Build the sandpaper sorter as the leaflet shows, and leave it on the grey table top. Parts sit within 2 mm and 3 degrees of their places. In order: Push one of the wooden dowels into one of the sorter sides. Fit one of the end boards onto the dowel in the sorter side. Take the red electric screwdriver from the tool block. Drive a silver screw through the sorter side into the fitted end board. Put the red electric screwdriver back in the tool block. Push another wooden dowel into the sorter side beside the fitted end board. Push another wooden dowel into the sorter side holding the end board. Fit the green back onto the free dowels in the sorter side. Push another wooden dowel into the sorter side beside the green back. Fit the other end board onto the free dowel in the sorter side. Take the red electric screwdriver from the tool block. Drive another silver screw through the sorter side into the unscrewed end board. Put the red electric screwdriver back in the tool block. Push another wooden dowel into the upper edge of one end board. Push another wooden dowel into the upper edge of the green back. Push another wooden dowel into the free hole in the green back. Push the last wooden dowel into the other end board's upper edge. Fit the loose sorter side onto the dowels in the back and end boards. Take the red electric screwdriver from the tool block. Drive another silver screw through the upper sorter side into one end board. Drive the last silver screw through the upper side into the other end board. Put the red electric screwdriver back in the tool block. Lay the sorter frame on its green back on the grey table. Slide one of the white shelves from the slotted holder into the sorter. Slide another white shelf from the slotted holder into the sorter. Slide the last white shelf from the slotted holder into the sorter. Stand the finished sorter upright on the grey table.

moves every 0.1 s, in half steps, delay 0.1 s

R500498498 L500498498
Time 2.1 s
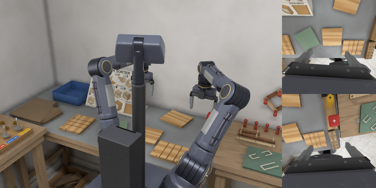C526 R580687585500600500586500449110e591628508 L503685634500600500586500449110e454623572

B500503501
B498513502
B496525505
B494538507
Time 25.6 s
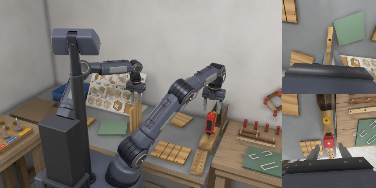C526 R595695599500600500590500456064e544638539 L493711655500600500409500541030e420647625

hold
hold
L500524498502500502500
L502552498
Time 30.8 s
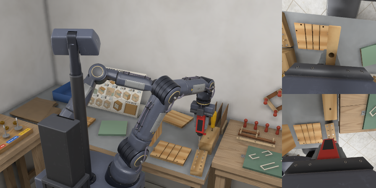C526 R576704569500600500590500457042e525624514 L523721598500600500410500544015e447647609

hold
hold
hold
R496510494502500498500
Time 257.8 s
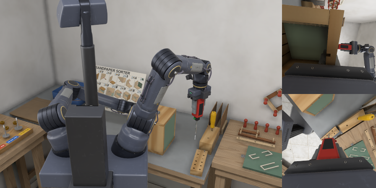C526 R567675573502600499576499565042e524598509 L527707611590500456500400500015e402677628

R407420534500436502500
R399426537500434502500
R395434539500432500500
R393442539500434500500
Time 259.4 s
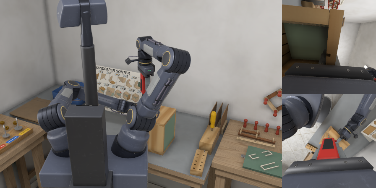C526 R507660596502600501467500594042e535597523 L527707611590500456500400500015e402677628

hold
hold
hold
R498498496
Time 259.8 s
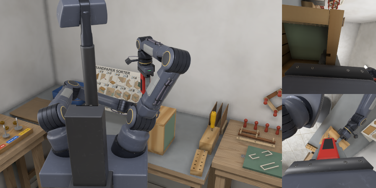C526 R507660596502600501467500594042e535597523 L527707611590500456500400500015e402677628

hold
hold
hold
hold
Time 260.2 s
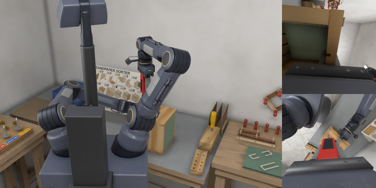C526 R507660596502600501467500594042e535597523 L527707611590500456500400500015e402677628

hold
R500506500
R502516502500498500500
R500520502
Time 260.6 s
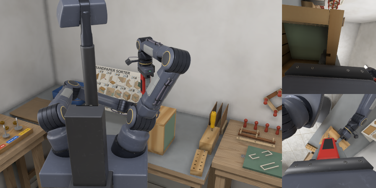C526 R507662597502600500467500594042e534597523 L527707611590500456500400500015e402677628

R498520498
R498520496
R498518496
R498514498
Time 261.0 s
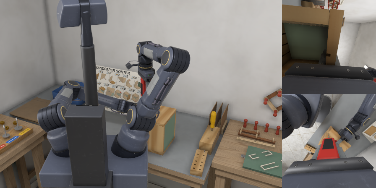C526 R507668597502600500466500594042e534597524 L527707611590500456500400500015e402677628

R498510498
R498506498
R498510498
hold
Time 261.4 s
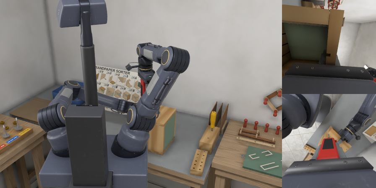C526 R507668597502600500466500594042e534597524 L527707611590500456500400500015e402677628

hold
hold
hold
hold
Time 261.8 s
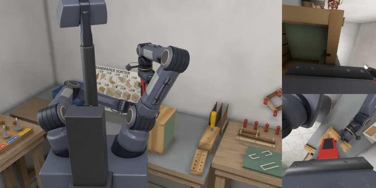C526 R507668597502600500466501594042e534597525 L527707611590500456500400500015e402677628

hold
R498510498
R498516498
R498520498
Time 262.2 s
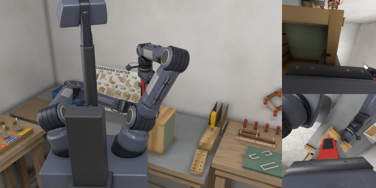C526 R507669597502600500466501594042e534597525 L527707611590500456500400500015e402677628

R500522498
R500524498
R498526498
hold
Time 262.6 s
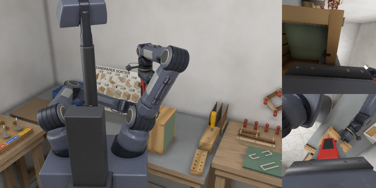C526 R507669597502600500466501594042e534596525 L527707611590500456500400500015e402677628

hold
R500524498
R500524498
hold
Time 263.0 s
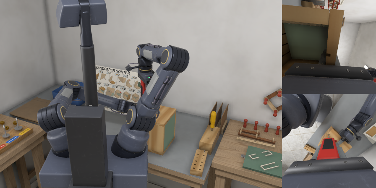C526 R507669597502600500465501594042e534596525 L527707611590500456500400500015e402677628

hold
hold
hold
hold
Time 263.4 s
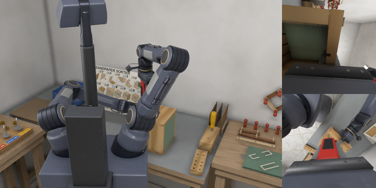C526 R507670597502600500465501594042e534596525 L527707611590500456500400500015e402677628

hold
hold
R498520498
R498522498
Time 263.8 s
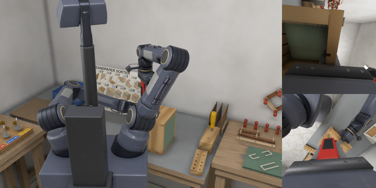C526 R507670597502600500465501594042e534596525 L527707611590500456500400500015e402677628

R498524498
R500526498
hold
hold
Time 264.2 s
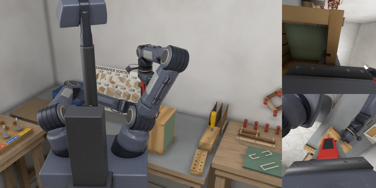C526 R507670597502600500465501594042e534596526 L527707611590500456500400500015e402677628

R498526498
hold
R500526498
R500526498
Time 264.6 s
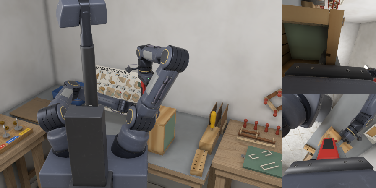C526 R507671597502600500465501594042e534596526 L527707611590500456500400500015e402677628

hold
R500526498
hold
R500526498
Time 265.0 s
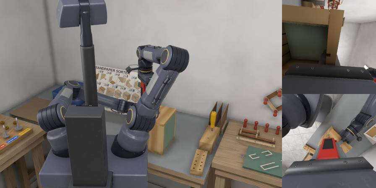C526 R507671597502600500465501594042e534596526 L527707611590500456500400500015e402677628

hold
R500526498
hold
R500526498
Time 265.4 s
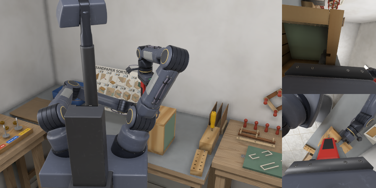C526 R507671597502600500465501594042e534596526 L527707611590500456500400500015e402677628

hold
R498526498
R500526498
R500526498
